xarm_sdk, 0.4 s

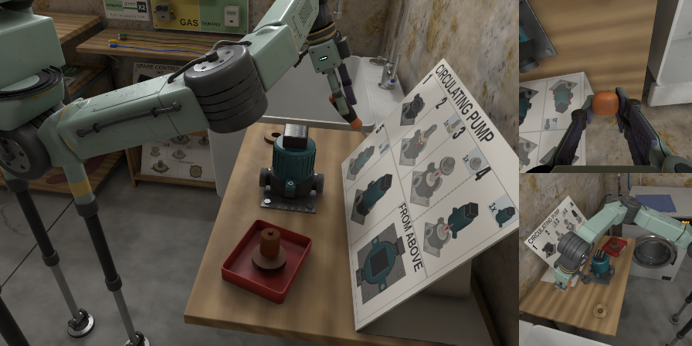R 657 436 129, 43 4 -90, -9 100 0, 32. Base. Camera 790 -364 511, -31 74 -60, 92 40 2
arm.set_servo_cartesian([656.5, 436.4, 129.4, -179.9, 25.7, -174.7])
arm.set_gripper_position(224)
base.move(0.0, 0.0, 0.0)

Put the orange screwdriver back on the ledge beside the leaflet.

arm.set_servo_cartesian([616.2, 432.7, 64.4, -179.9, 24.8, -174.8])
arm.set_gripper_position(179)
